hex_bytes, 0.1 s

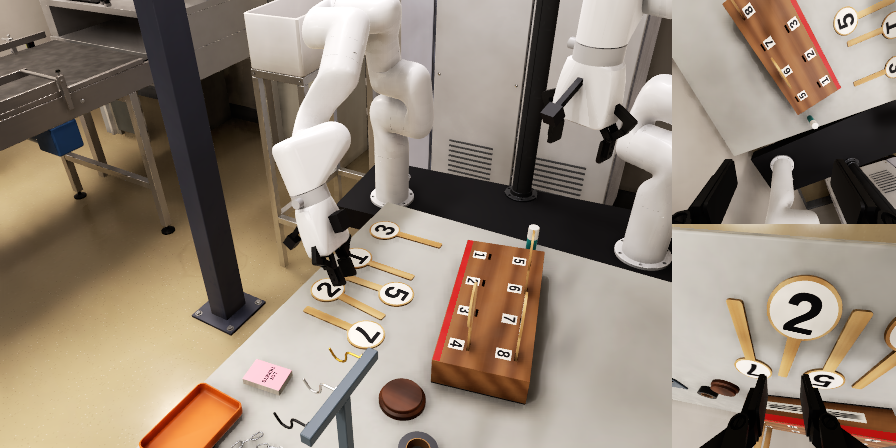R -35 731 903, 32 88 -35, 50 16 85, 34. L 391 470 892, -2 100 0, -58 -1 81, 89. Camera 1628, -4 56 82, 100 6 0

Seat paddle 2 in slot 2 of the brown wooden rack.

80E8048167BD8158979DE800800800800800800000
